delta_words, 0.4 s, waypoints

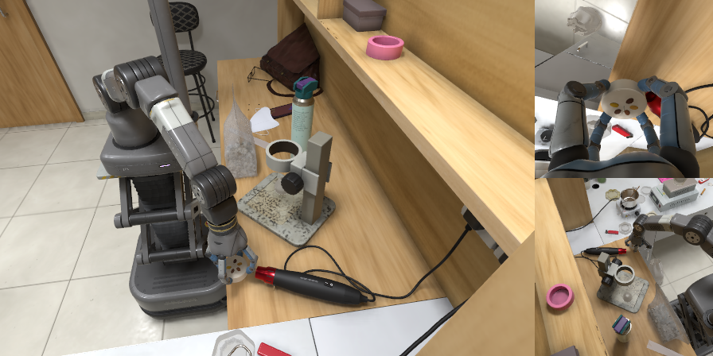R -89 617 365, 9 98 -16, 96 -12 -24, 54, tips 0 -33 123, 34 0 123, 0 34 123, -33 0 123. Camera 674, -1 68 73, 100 2 0

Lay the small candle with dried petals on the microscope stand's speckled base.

R right 13 up 6 away 90 tipaway 1 ccw 26 close 15t500511497i484500495m500484495r516500495
